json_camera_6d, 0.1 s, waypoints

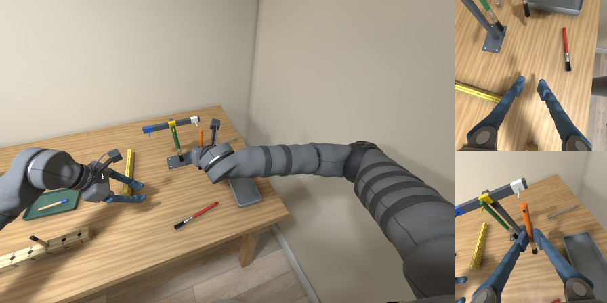R -93 -5 676, -31 -13 94, 95 -9 30, 10. L -286 131 610, 40 38 83, 41 74 -54, 30. Camera 1429, 0 -70 -71
{"right": {"position": [-0.093, -0.005, 0.676], "rotation": [-0.040, -0.987, -0.152, 0.949, -0.085, 0.302], "gripper": 0.010}, "left": {"position": [-0.286, 0.131, 0.610], "rotation": [0.819, -0.557, -0.140, 0.411, 0.738, -0.535], "gripper": 0.030}}

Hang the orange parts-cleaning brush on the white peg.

{"right": {"position": [-0.092, -0.015, 0.681], "rotation": [-0.146, -0.944, -0.294, 0.938, -0.226, 0.261], "gripper": 0.000}, "left": {"position": [-0.286, 0.131, 0.610], "rotation": [0.817, -0.560, -0.137, 0.413, 0.734, -0.539], "gripper": 0.030}}
